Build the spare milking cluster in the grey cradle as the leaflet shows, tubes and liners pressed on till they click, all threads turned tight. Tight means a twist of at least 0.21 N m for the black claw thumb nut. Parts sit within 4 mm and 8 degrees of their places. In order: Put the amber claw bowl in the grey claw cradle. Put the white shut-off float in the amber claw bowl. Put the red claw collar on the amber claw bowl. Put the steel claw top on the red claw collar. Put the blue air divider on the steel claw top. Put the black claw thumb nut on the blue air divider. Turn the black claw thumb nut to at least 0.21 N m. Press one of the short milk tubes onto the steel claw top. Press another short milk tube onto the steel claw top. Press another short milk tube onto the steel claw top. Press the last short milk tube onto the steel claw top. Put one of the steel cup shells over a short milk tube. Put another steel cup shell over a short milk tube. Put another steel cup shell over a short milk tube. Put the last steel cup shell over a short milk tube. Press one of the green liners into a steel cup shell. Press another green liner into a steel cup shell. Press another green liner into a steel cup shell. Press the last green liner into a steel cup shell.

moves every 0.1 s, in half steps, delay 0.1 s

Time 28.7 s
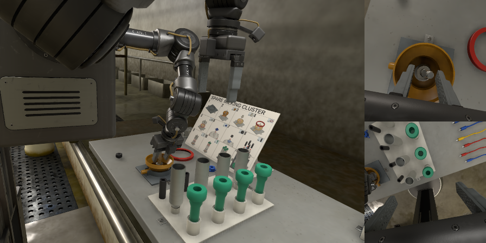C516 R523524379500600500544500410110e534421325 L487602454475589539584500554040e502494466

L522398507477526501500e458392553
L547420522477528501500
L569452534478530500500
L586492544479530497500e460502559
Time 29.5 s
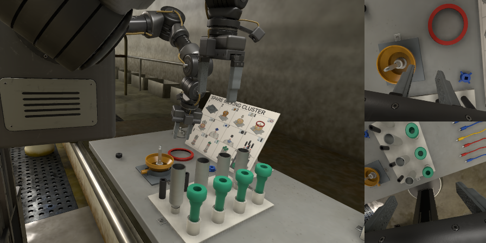C516 R523524379500600500544500410110e534421325 L509585465487597519598510518040e487478487

L545554585482532490500e454556554
L539554589482530490500e452558550
L534552590484530489500e456556543
L525546579487526492500
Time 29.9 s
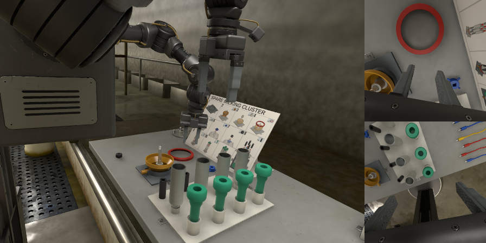C516 R523524379500600500544500410110e534421325 L519595481494600507600506496040e479489498

L517534563490520492500
L508522535494512494500
L503508512
L500502500
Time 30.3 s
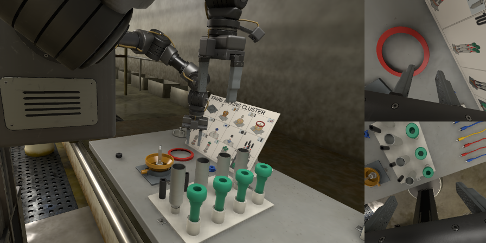C516 R523524379500600500544500410110e534421325 L523602494500600500598500481040e474496502

hold
hold
L500534500500500500488
L500568500
